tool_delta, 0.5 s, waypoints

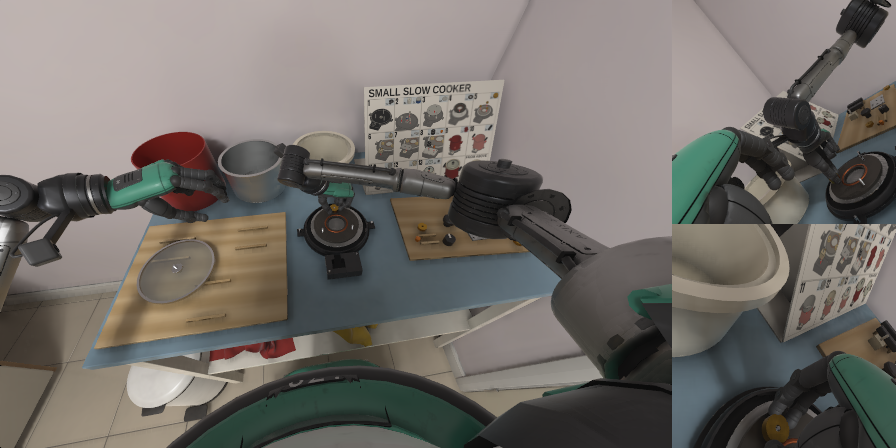R -1 464 425, 0 100 1, 81 -1 58, 17, tips 14 31 123, 24 63 126, 6 62 125, -10 42 56, -22 42 51. L -236 316 291, 51 81 28, -72 58 -38, 46, tips 15 -16 125, 24 -77 125, 6 -77 125, -10 -40 66, -21 -39 60. Base. Head -9 48. Camera 513, 1 79 62, 100 -1 0

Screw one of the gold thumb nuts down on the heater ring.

R501497500499500542485t505513497i498490497m500494498r500500500l500500500 L500500500500500500500t500500500i500501500m500501500r500500500l500500500 B500500500
